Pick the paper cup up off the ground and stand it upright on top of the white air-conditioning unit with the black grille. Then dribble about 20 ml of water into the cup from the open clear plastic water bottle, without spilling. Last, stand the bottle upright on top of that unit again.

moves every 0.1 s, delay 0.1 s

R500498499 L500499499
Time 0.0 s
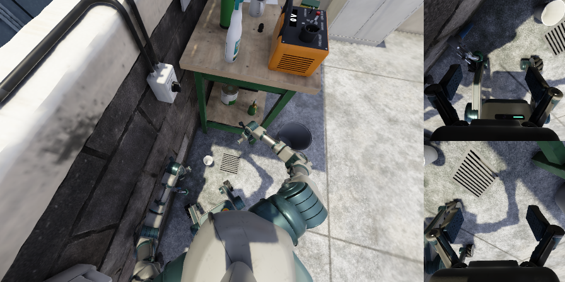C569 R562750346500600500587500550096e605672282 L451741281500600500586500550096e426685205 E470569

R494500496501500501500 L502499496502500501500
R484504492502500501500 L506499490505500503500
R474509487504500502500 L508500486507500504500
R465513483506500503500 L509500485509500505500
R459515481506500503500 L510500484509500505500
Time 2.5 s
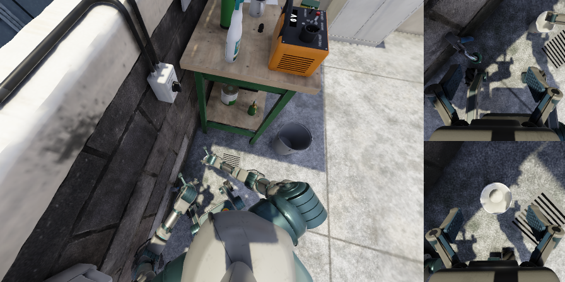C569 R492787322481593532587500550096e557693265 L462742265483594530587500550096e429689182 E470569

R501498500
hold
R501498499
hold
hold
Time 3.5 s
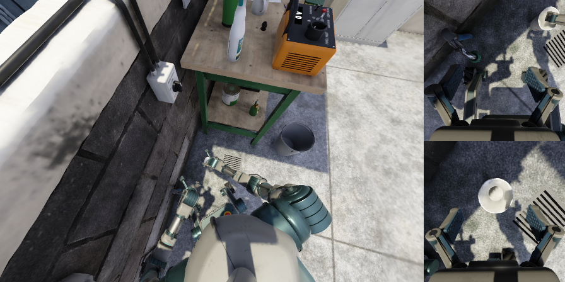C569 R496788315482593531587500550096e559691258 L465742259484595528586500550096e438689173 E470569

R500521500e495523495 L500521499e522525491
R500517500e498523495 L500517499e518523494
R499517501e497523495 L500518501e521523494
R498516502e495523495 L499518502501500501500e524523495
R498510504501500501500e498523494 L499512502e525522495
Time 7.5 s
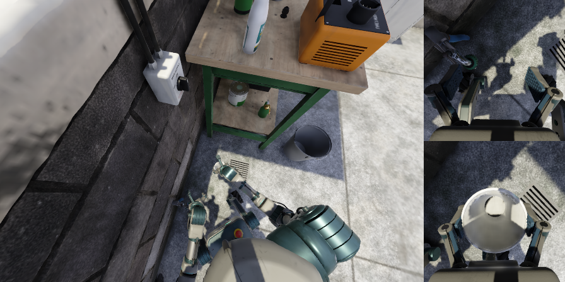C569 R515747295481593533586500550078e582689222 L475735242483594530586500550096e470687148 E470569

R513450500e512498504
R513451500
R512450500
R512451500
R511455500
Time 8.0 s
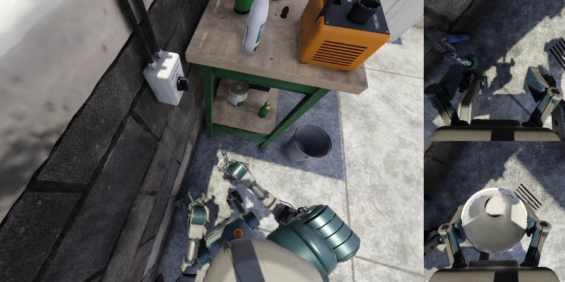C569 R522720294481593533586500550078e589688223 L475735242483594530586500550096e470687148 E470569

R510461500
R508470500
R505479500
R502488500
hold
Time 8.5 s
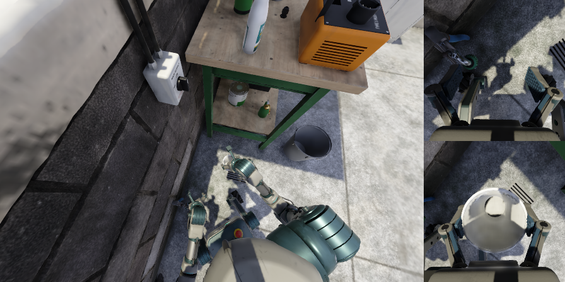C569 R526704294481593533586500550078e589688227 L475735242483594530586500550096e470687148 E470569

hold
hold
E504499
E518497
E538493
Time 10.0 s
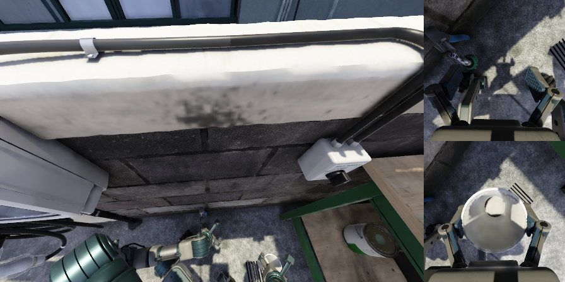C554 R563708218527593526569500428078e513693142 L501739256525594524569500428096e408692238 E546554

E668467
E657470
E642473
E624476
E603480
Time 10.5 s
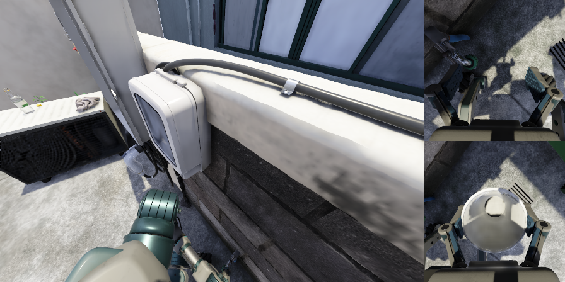C544 R531712171537593495488500401078e439696161 L520743243534594496488500401096e447696304 E597544

E580484
E555489
hold
hold
hold
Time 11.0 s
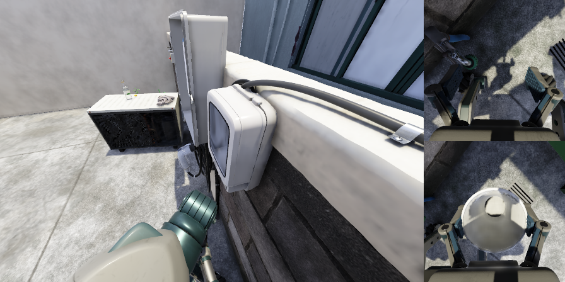C540 R508714163533593482454500411078e420698186 L523744234530594484454500411096e477697317 E617540

hold
hold
hold
hold
B499500501
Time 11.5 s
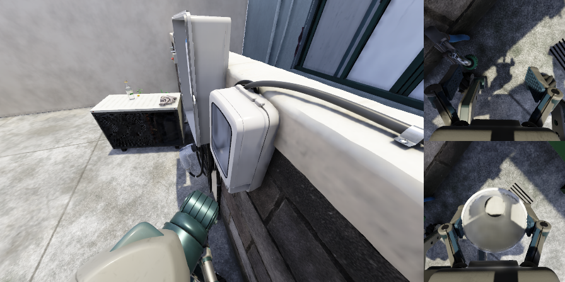C540 R508714163533593482453500412078e419698187 L524744234530594484453500412096e478697317 E618540

B495502504
B488504510
B481506516
B474508522
B467510527
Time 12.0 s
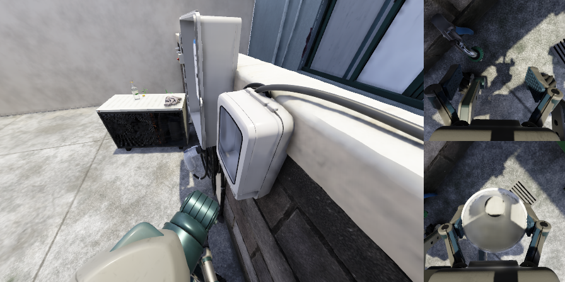C540 R508714163533593482453500412078e420698187 L524744235530594484453500412096e480697316 E618540

B460511533
B454512538
B449514542
B444515546
B440516550
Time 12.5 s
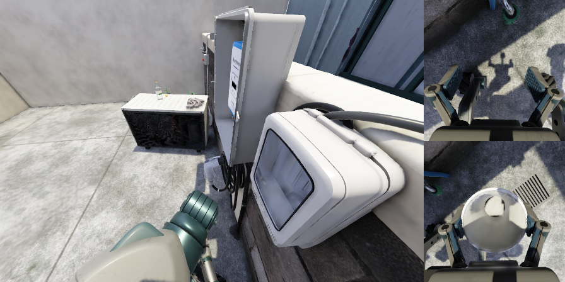C540 R508714163533593482453500412078e420698185 L523744234530594484453500412096e481697314 E618540

B437517553
B435517554
B434517555
B433517556
B432518556
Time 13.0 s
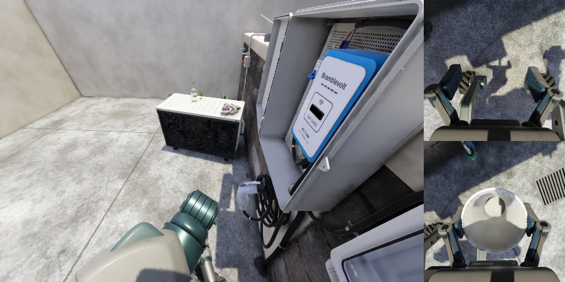C540 R508714163533593482453499412078e420698184 L523744234530594483453499412096e482697313 E618540

B433518555
B435517554
B438516552
B441516549
B445515546
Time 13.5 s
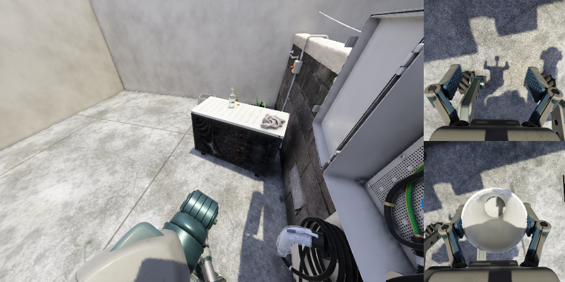C540 R508713162533593482453499412078e420698184 L523744234530594483453499412096e481697313 E618540

B450514542
B456512537
B462511532
B468509527
B474507521
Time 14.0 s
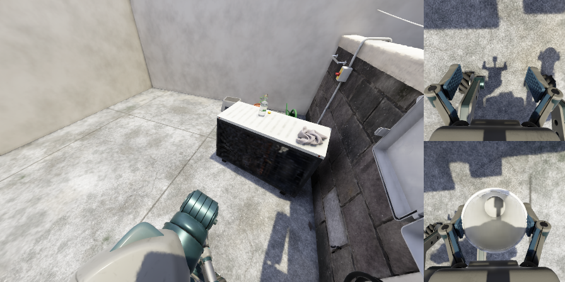C540 R508713162533593482453499412078e420698185 L523744234530594483453499412096e480697315 E618540

B482505515
B489504509
B496503505
B499506509
B497515521
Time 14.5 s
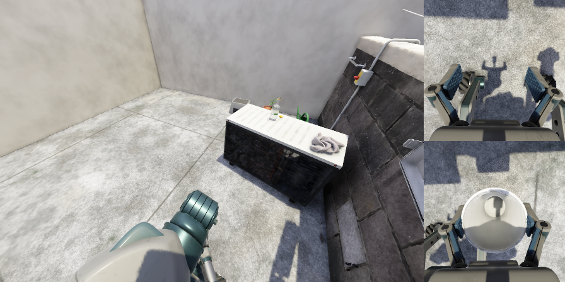C540 R508714163533593482453500412078e419698187 L524744234530594483453500412096e478697317 E618540

B494527535
B491538547
B489545557
B488549565
B487552571
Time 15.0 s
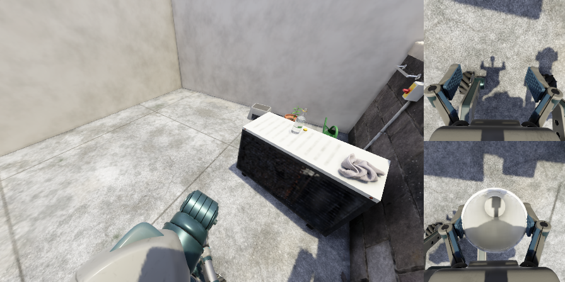C540 R508714165533593482453500412078e417698186 L524744236530594484453500412096e479697315 E618540

B485553573
B485552571
B487549567
B489544560
B490537551
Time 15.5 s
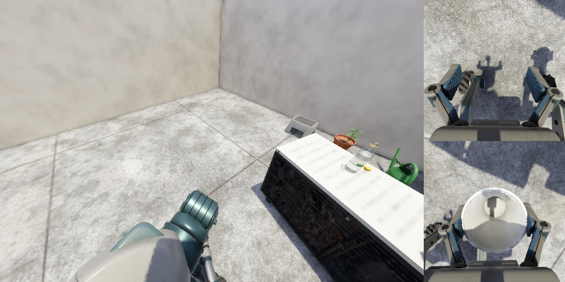C540 R507713162533593482453499412078e416698184 L523744234530594483453499412096e478697313 E618540

B492529539
B496519526
B499509512
hold
hold
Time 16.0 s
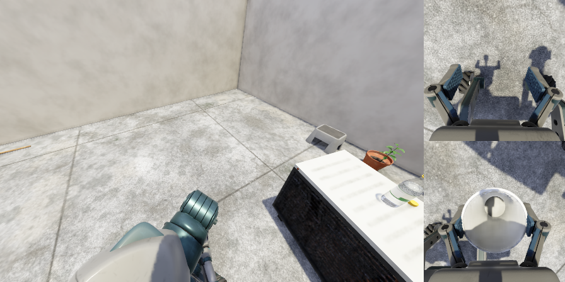C540 R507713161533593482453499412078e418698185 L522744232530594483453499412096e477697315 E618540

hold
hold
hold
B500500500 E497501
E483502
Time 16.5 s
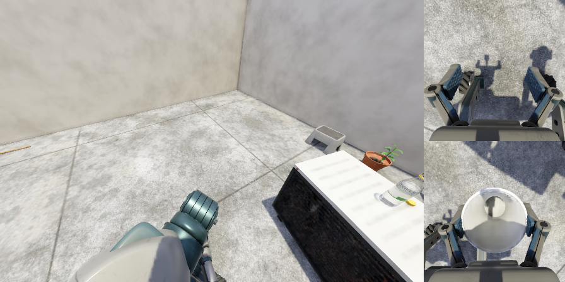C540 R508714163533593482453500412078e419698187 L523744234530594484453500412096e478697317 E618540

R499499500 E460504
E431507
E403511
E378514
E358516
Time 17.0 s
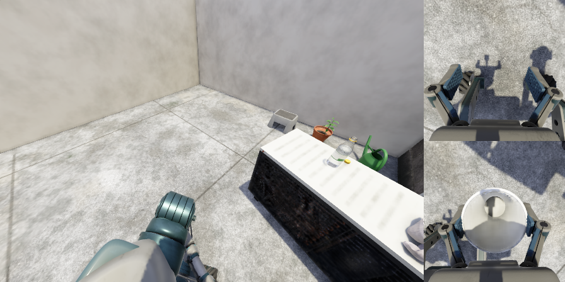C542 R528713169537593493483500401078e436697164 L520744242534594494483500401096e451696306 E600542

E344517
E335518
E333518
E337517
E348516
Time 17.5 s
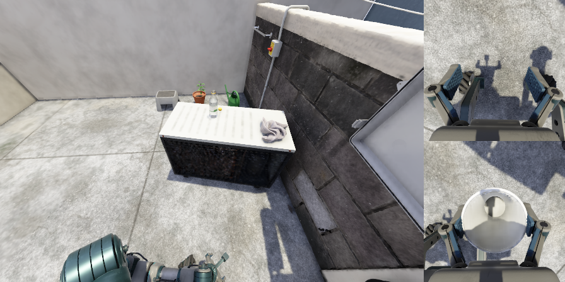C548 R563711213529593524565500424078e507695139 L502741254526594522565500424096e408694242 E550547

E365515
E387513
E414510
E444506
hold
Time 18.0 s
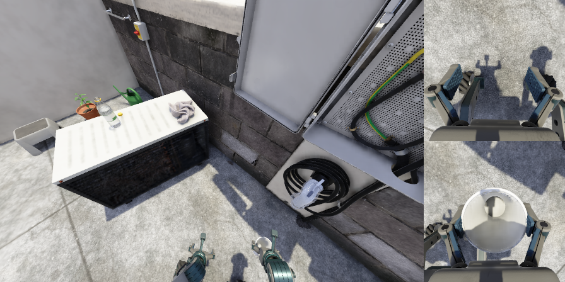C552 R559709256508593537598500479078e561693164 L486740252507594534598500479096e419693185 E512552

hold
hold
hold
hold
hold
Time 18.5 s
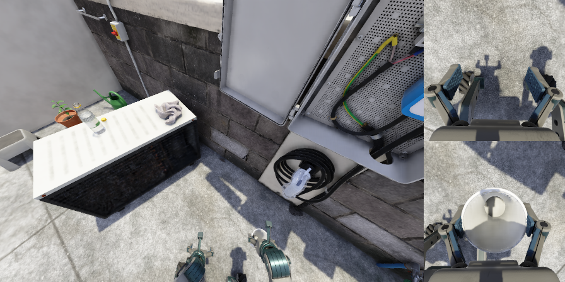C552 R557709260506593537599500486078e565693169 L485740251505594534599500486096e422693180 E508552

hold
R500497500 L500497500
R500494500e500497502 L500494501e504497498
R500489501e500492502 L500490501501500500500e507492496
R500485500501500500500e500488502 L500486501e507488496
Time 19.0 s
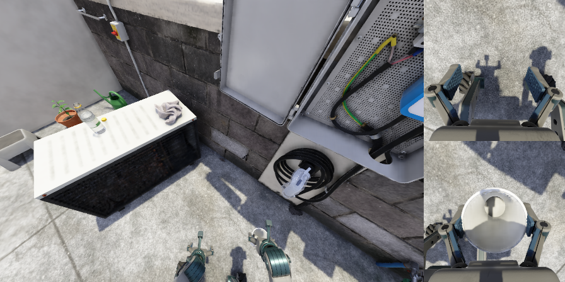C552 R557709262506593537599500486078e565694170 L485740252505594534599500486096e423693180 E508552

R499482500e499484501 L501483501e506485496
R500479500e499481501 L500480500e506482496
R500475500e500479502 L500476500e506480496
R499473499e500479503 L500473500500500500500e506480497
R499474499e500479503 L500473500e505480497
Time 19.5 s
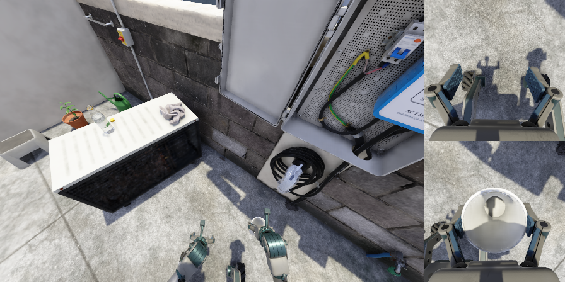C552 R559711275505592538599500486078e567698183 L487742266505594535599500486096e428698190 E508552

R500475500e500479502 L500475500e504480498
R500477500501500500500e500479501 L499478499500500500500e503480498
R499478500e500479500 L499479500e503481498
R499479499e500479501 L500479499e503481499
R500479499e500479501 L500479499e502480499
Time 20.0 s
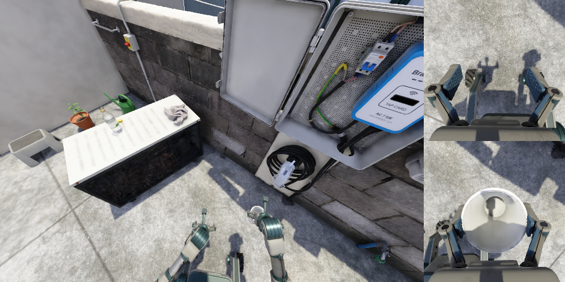C552 R561713288506592539599500486078e569701197 L489744280505593535599500486096e432701202 E508552

R500478499e499479501 L500479499e503480499
R499479500e499479501 L500479500e503480499
R499479499e500479502 L499478500e502480499
R500479499e500479501 L499479499e502480499
R500479499e500479501 L500480499e502480499
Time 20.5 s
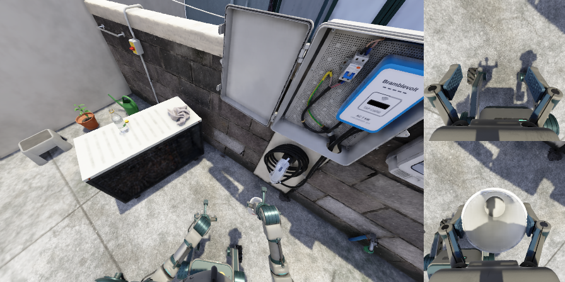C552 R563715300505592539599500486078e570702209 L491746292505593535599500486096e435703213 E508552

R499480499e500479501 L500480499e502480499
R499478499e500479502 L500478499e502480499
R500478499e499479502 L500478499e502480499
R500480499e499479501 L499480499e502480499
R499481499499500500500e500479501 L499481499e502480499
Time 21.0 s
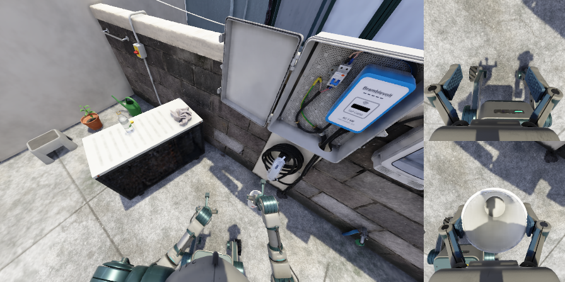C552 R565716311505592539599500486078e572703219 L492747302505593535599500486096e438704222 E508552

R499479499e500479501 L500480499e503480499
R499478499e500479501 L500478499e503480500
R499480499e500479500 L499479499e502480500
R500480499e500479500 L499480499e502480499
R500480499e499479500 L499480499e503480499
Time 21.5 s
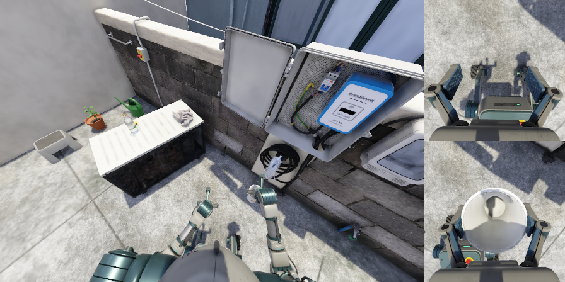C552 R566717319505592538599500486078e573703227 L493748310505593535599500486096e440705230 E508552

R499479499e499479500 L499479499e503480499
R499478499e500479501 L500479499e503480500
R499479499e500479501 L500479499499500500500e503480500
R499480499e500479501 L500480499e503480499
R499479499e500479501 L499480499e503480498
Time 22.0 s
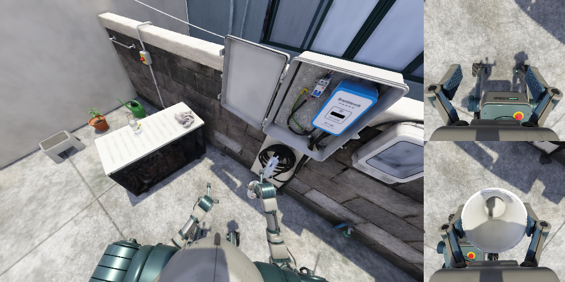C552 R567718325505592538599500486078e574703233 L494748316505594534599500486096e442705236 E508552

R500479499e500479501 L499480498e503480498
R500482499499500500500e500479500 L499482498e503480498
R499486499e500479498 L499485499e503480498
R499489499e500485498 L500489500e503484499
R500492499e500492499 L500493499e503492499
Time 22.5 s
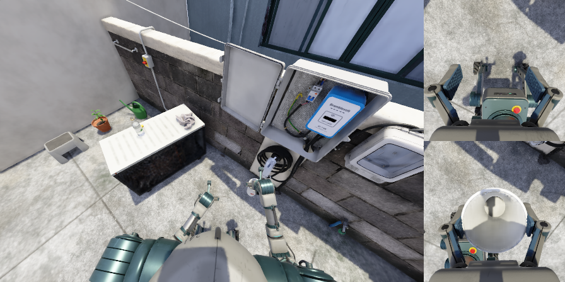C552 R567720330505593537599500486078e574702238 L495751321505594534599500486096e444705239 E508552

R500496499 Le503498498
hold
hold
hold
hold
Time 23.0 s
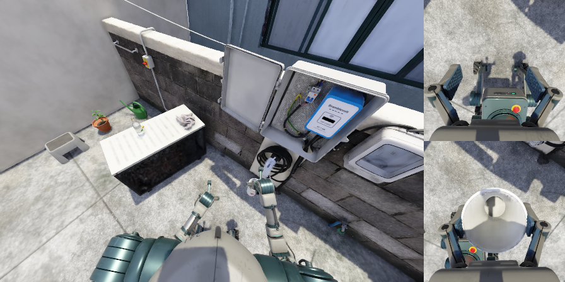C552 R567720330505593537599500486078e574701238 L495751321505594534599500486096e445704238 E508552

B504500503
B511500509
B519501515
B527502520
B534503526
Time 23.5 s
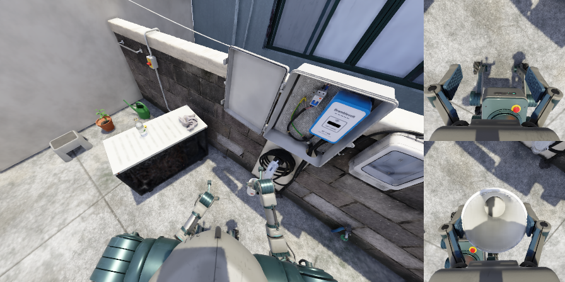C552 R567720331505593537599500486078e574701236 L495751322505594534599500486096e445704238 E508552

B540503531
B546503535
B551504539
B556505543
B560505547
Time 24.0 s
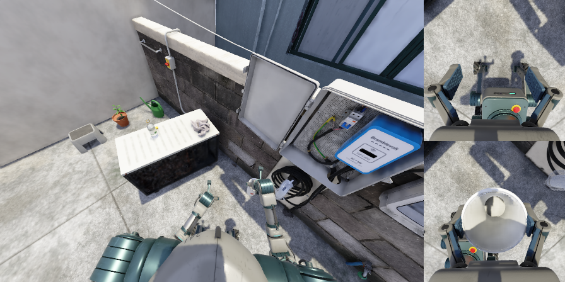C552 R567720331505593537599500486078e573701234 L494751321505594534599500486096e444704237 E508552

B564506550
B567506552
B568507553
B569507554
B570507554
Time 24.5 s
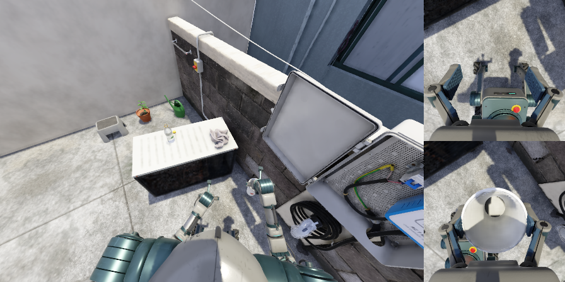C552 R566720330505593537599500486078e573701232 L494751321505594534599500486096e444704236 E508552

B570506554
B568506553
B566506551
B563506549
B559505546
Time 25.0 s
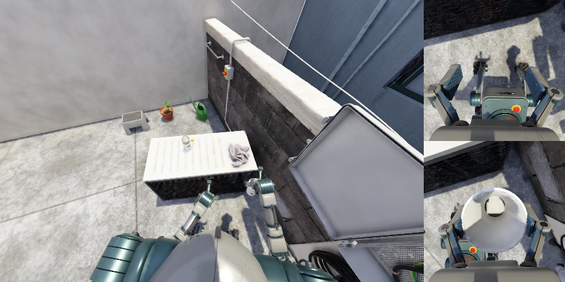C552 R567720330505593537599500486078e573701233 L494751321505594534599500486096e444704236 E508552

B555505543
B551504539
B545504535
B538503530
B532502525
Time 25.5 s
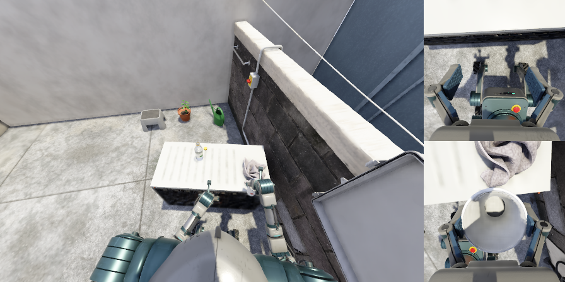C552 R567720330505593537599500486078e574701234 L494751320505594534599500486096e444704236 E508552

B525501519
B518501514
B510501508
hold
hold
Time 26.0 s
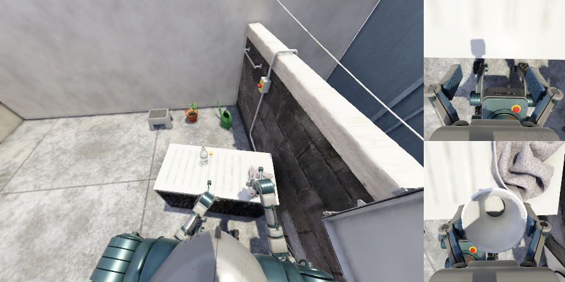C552 R567720330505593537599500486078e574701236 L495751320505594534599500486096e445704237 E508552

hold
hold
hold
hold
hold
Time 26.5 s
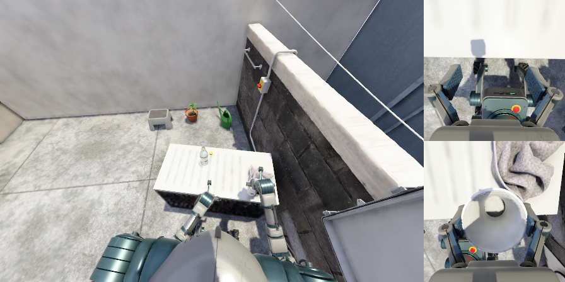C552 R567720330505593537599500486078e574701237 L495751321505594534599500486096e445704238 E508552

R492497507500499500500 L497494507504500499500
R484495517500498500500 L494490516509501498500
R476494527500497500500 L490486524514501498500
R470493533500497500500 L487483529517501497500
R468493536500496500500 L487481531518501497500
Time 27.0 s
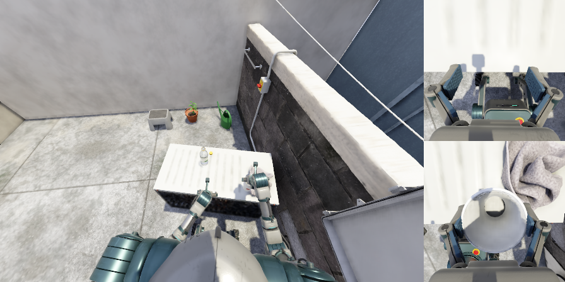C552 R560719340504593537599500489078e571701245 L492746329508587548599500485096e442704239 E508552

R468495537501496500500 L487481532519501497500
R470498539501496500500 L488480532519501496500
R472501540501496500500 L488480532519501496500
R472502541501496500500 L487480532519501497500
R473503540501496500500 L488481531519501497500
